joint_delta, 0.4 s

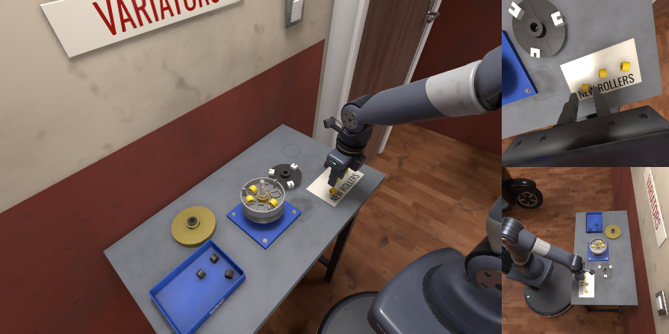R joints -3 22 106 2 46 -10, 434 26 67, 9 2 -100, 21 -98 -1, 29. Torso joints 467. Camera 108 459 631, 63 -32 -71, -51 -86 -6

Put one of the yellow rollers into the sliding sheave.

R489520464483566660500
